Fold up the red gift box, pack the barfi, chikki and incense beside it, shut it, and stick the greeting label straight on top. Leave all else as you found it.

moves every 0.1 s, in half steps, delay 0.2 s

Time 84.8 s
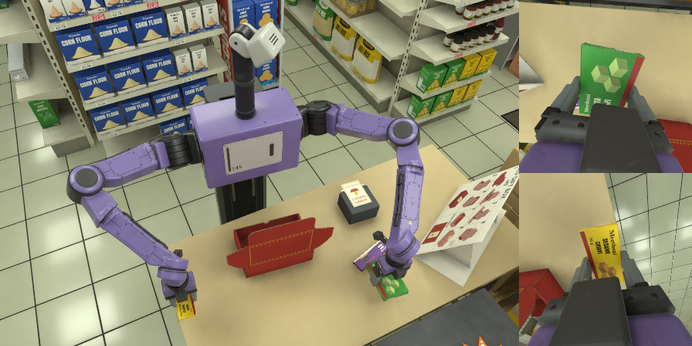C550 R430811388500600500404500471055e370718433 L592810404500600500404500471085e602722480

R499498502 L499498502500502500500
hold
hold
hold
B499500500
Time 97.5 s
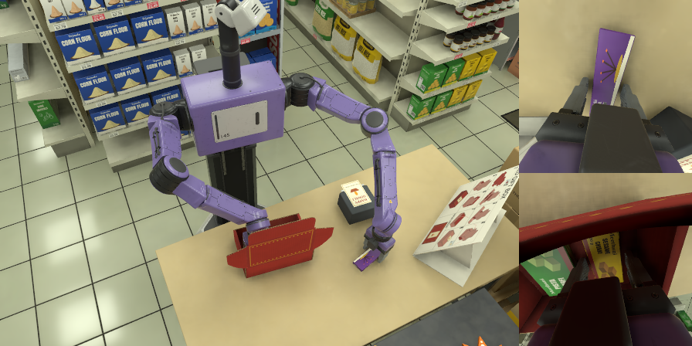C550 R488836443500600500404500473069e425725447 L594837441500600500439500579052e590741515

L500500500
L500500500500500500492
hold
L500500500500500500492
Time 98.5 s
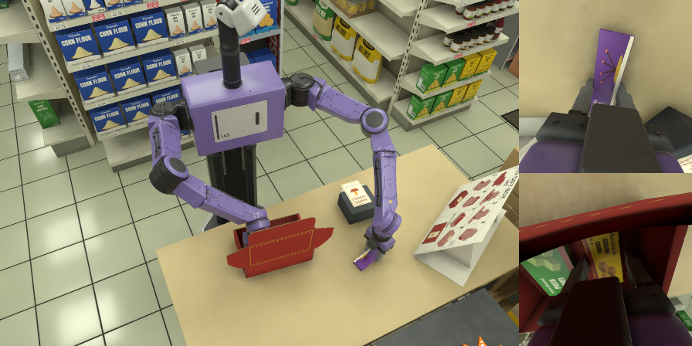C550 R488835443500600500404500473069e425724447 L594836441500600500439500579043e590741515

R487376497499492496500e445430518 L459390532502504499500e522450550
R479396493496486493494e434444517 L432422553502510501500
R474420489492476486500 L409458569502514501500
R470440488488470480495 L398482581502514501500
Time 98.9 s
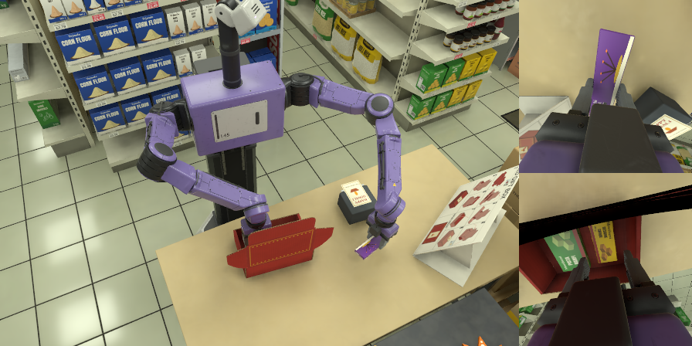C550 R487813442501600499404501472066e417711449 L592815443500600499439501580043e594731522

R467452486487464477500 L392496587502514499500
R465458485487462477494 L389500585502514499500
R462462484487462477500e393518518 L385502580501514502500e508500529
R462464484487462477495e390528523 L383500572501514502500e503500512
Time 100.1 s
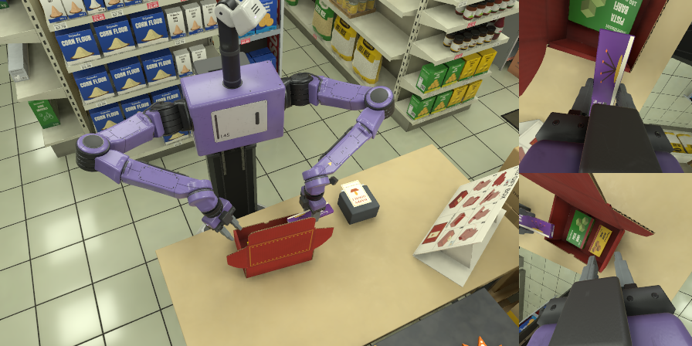C550 R469787435544590492444520419033e367717463 L534810465501600500462500592043e590723518

R459460489487462475500 L378502435499512502500e405510408
R459460487487462477494 L385500437498512501500e407510422
R459460489487462477500 L419500454
R459460489487462475495
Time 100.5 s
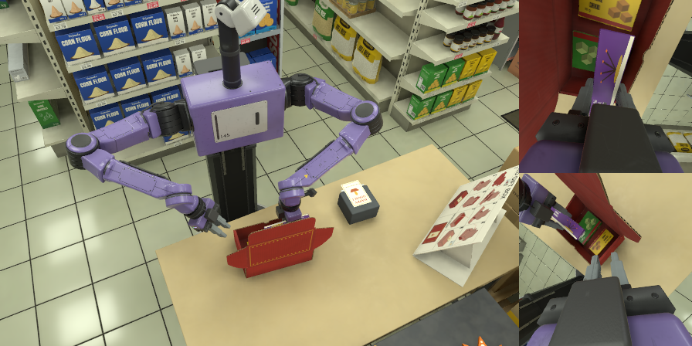C550 R461780432560580497470519407016e353727474 L510811453500600501470500595043e571724496

R460458491485460475500 L488498493499502502500
R460458492485460475497
R460458492485460475500
R458460491487462475497
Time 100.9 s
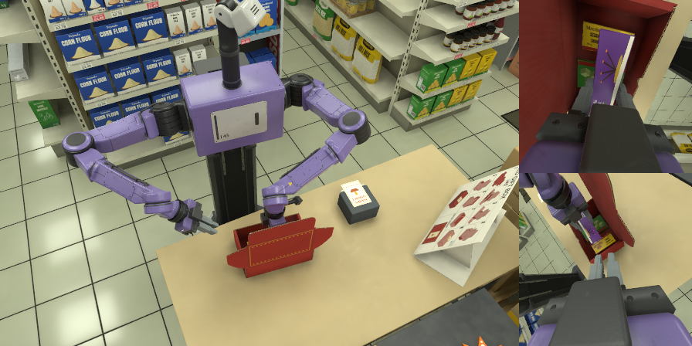C550 R454774430569572505491515401011e350730479 L502811448500600500472500596043e567725493

R456460490487462475500
R458462491487464477500
R471472494491474484500
hold
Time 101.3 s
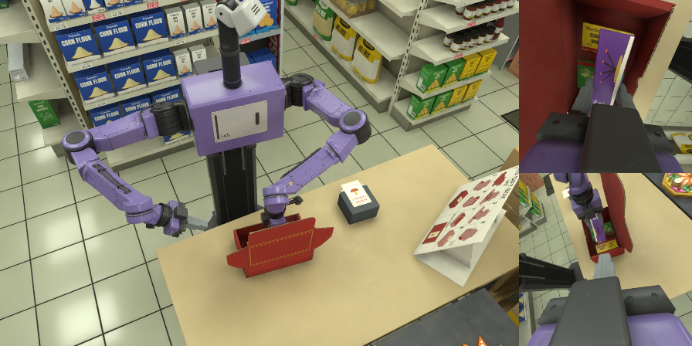C550 R446766429578561517519504402000e347732482 L502811448500600500473500596043e567725493

hold
hold
hold
L503546503
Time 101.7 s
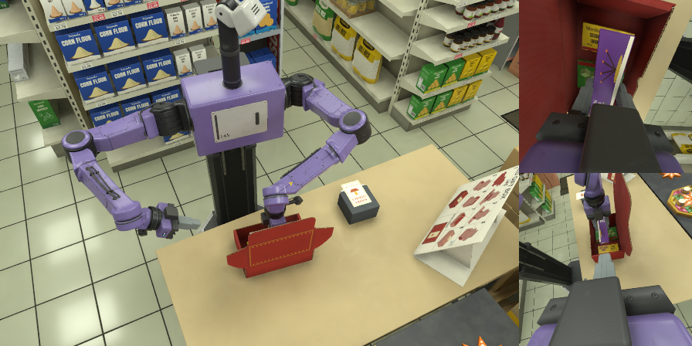C550 R443763428579557522527500404000e348732482 L502811448500600500473500596043e567725493

L504590505500498500500e490548488
L504610505e490562488
L501592502e488556489
L501564502e490542494
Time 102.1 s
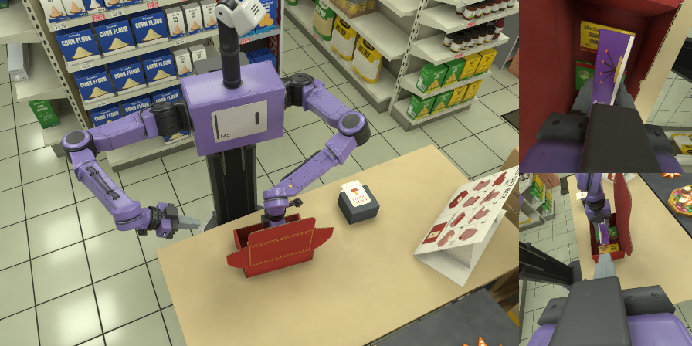C550 R443763428579557522527500404000e348732482 L503820449500600500472500596043e566731492

L501540502
L501522502
L500508500500500500515
hold
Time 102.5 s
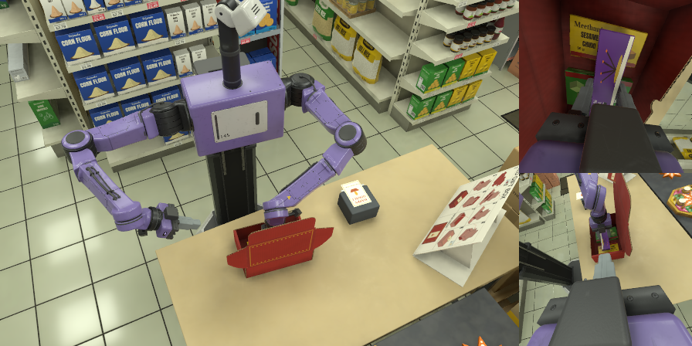C550 R443763428579557522527500404000e348732482 L503831449500600500472500596043e565737491

hold
hold
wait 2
R541490497 L500454500
R583478493 L502406499e516442512
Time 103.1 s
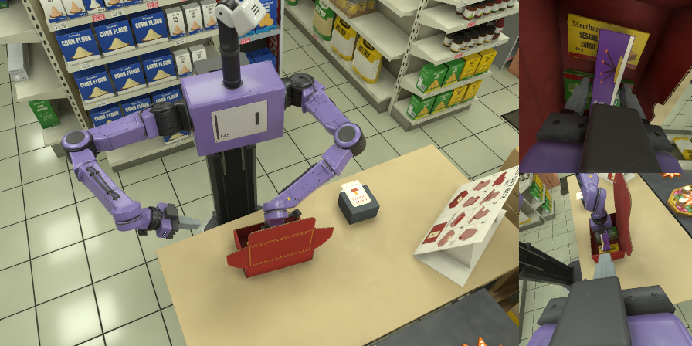C550 R443763428579557522527500404000e348732482 L503831449500600500472500596058e565737491

R616470490500498500500 L504368501e524424520
R624468490 L512362505499500502488e531426529
R626466489 L524362510496500514500e558436552
R624466490 L533368514493500527486e584456576
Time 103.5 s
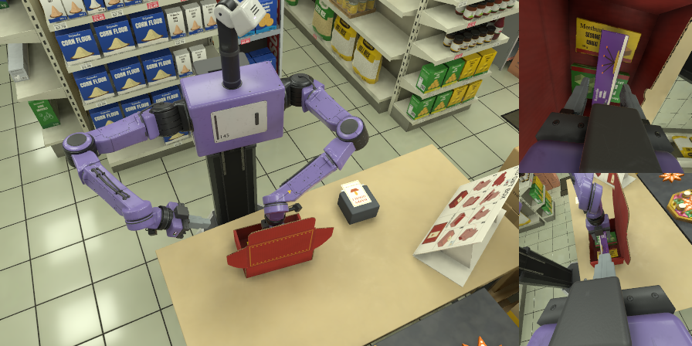C550 R454761427579557523528500404000e352729475 L503819449500600500472500596058e567729492

R624466490 L545370519490500538500e604476602
R624468492 L554374520490500544487e603494614
R620482491 L560376522488500547500e595506623
R608494492 L560376522488500547488e580514623
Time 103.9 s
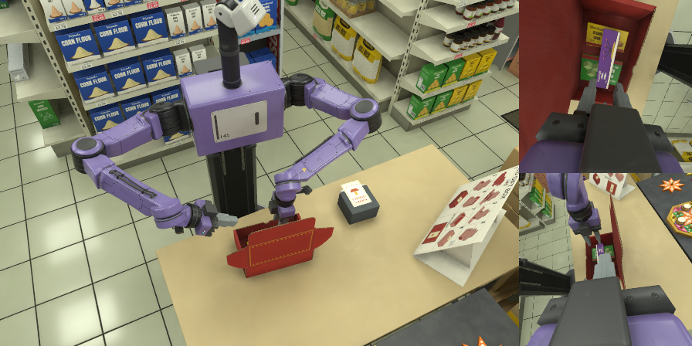C550 R475755425579557524528501404000e365721463 L507796451487599495472501596034e579721504

R571502494 L559376517488500545500e564516615
R534502497 L555376509488500545493e548516603
L543386490488502545500e531516574
L528398467486502547500e515514539
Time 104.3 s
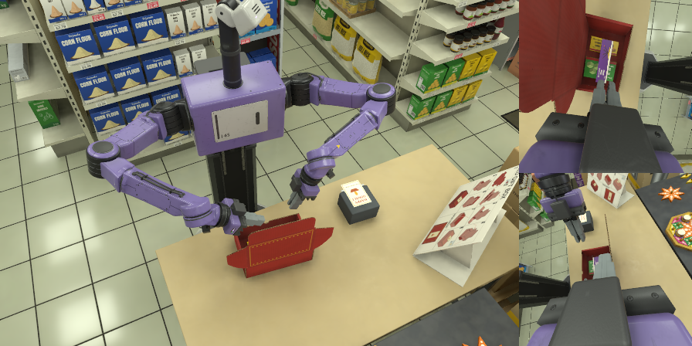C550 R494753424578557524528501404000e379717455 L518775454461591488471500596007e594722525

L508420433486500547500e501516496
L494442406486500547500e489520460
R501502498 L482470391488500545500e480526437
L478492392488500539500e477532432
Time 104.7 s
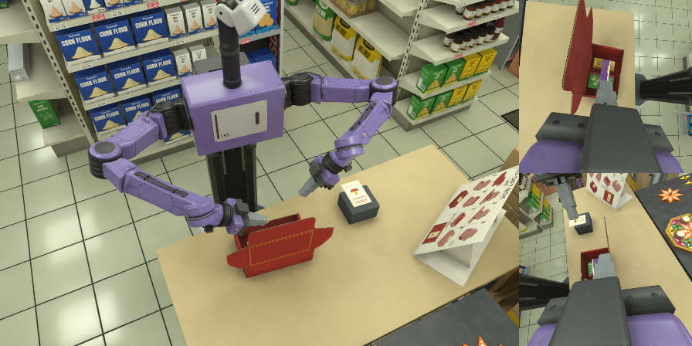C550 R494753424579557523528500404000e379717455 L524756450438577481472501596000e598724533

L483500424491498527500
L491502461
hold
hold
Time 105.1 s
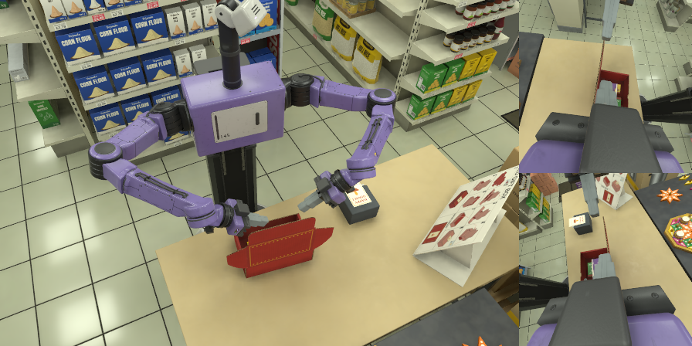C550 R495753423579557523528500404000e379717455 L521753433423559478472500596000e594729523

L500500500500500500500
hold
hold
hold
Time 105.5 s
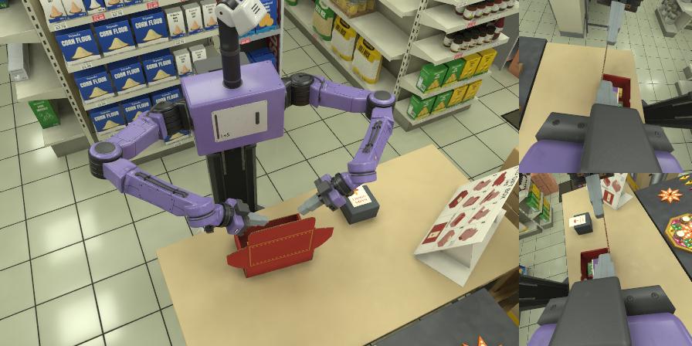C550 R495753424579557523528500404000e379717454 L521753431421557477472500596000e594730522

hold
R499514498 L499514498
R500530494 L500530494500502500500
R500536494 L500536494
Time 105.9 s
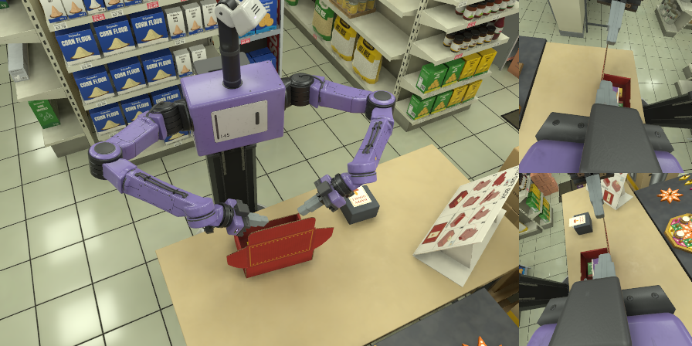C550 R495753424579557523528500404000e379717455 L521753431421557477472500596000e594730522

R499532498 L501532498
R496522509 L497522511
R494516523e481510507 L494516524
R491516534e479512508 L490518532
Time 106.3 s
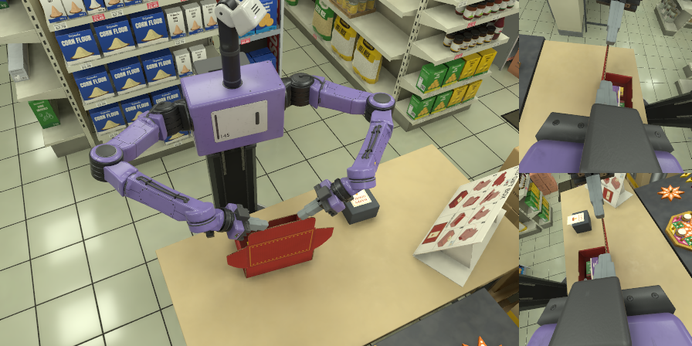C550 R495758423579557523528500404000e380719454 L520758430421557478473500596000e594731521

R491520534 L491520534
R491524534501500502500 L490524532
R491528534 L490528532
R491534536 L489536534
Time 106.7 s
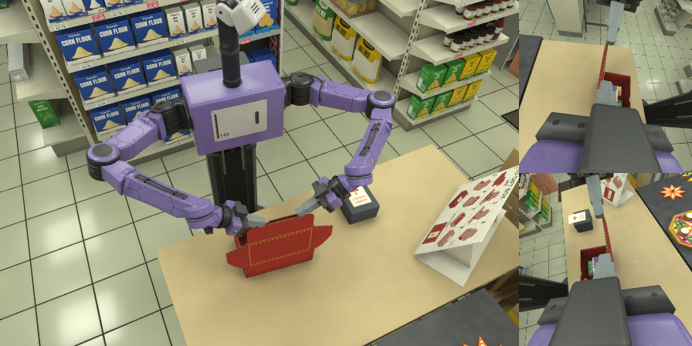C550 R493760429580556522527499404000e376721456 L519760436421557476472501596000e596732526

R490544538 L490544538
R490556538 L489556536
R491562536 L491562534
R492568529e492512502 L492568529e505526519
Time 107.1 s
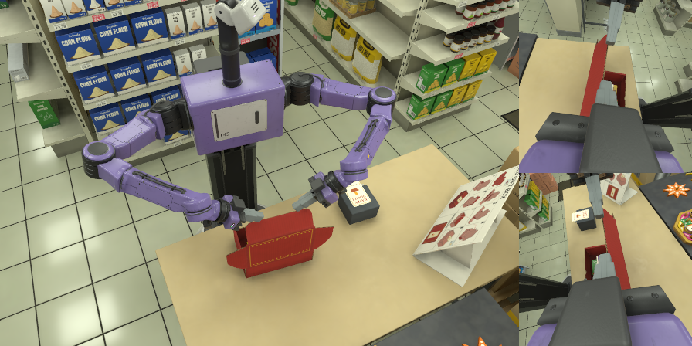C550 R491763435579557522527499404000e373721457 L517763442421557477472501596000e597733530

R495572520e497526497 L495572520
R498562509 L498564507
R500542500 L500542500
R497486505 L499486504
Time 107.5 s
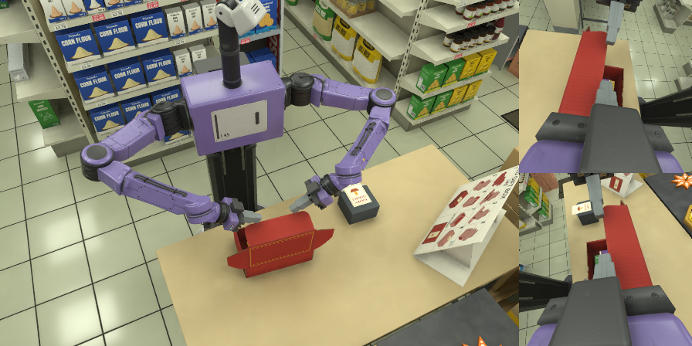C550 R490776440579557522527500404000e371726458 L516776448421557477473500596000e598738534

R494432516 L497432518
R483402521 L504404528
R470408519 L516410533500500500500
R439446498502500493500 L554446530498500507500
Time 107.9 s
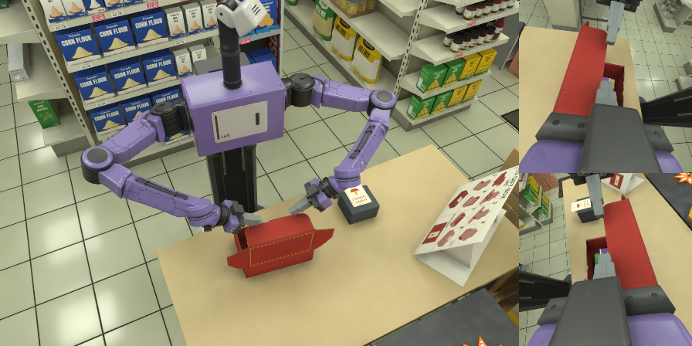C550 R490775440579557523527500404000e370725459 L516775448421557477472500596000e599737535

R410484476504500486500 L588482525496500516500
R392520458507500479500 L613518518496500522500
R392540449508498477500 L616540513494500524500
R406562446507498475500 L609562502494502523500
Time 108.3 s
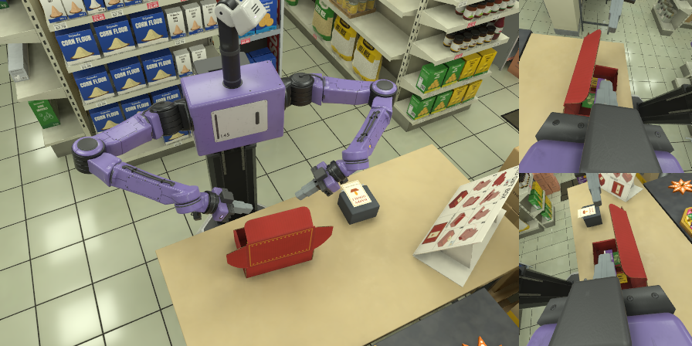C550 R481764441581555522527500404000e361724466 L523764454420555476472500596000e601734544

R420580439506498477500 L599580491492502523500
R433594438506500477500 L590592481494500523500
R440600436507500479500 L583600477494500523500
R455606442506500477500 L570606474494500523500e490548459
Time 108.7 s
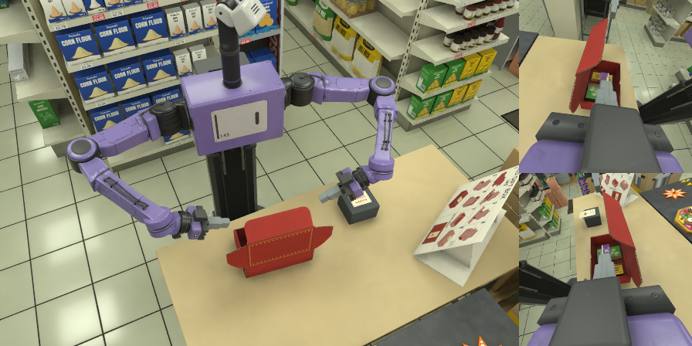C550 R464772432587542525528500404000e354732472 L542772455413542475473500596000e601738551

R467604451504500478500 L551604475493500521500
R483576469504502484500 L531576483
R493540483 L514540490498498507500
hold
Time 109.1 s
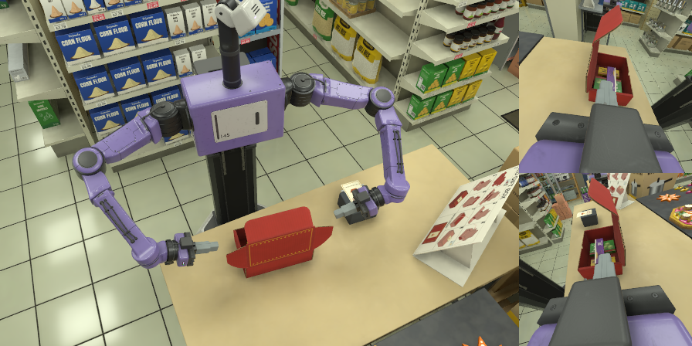C550 R455792421592527527528500404000e360740466 L555792450407527474473500596000e599747542

L499502502
hold
R503500495 L500500494
R517500472 L503500466
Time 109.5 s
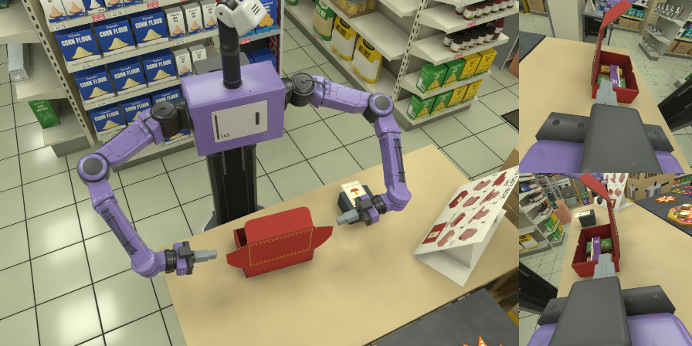C550 R454795420593525526527500404000e360741466 L556795449407525473472500596000e599748541

R530500450 L502500441
R533500455 L496500443
R528502475 L488502464
R522500498 L482500486
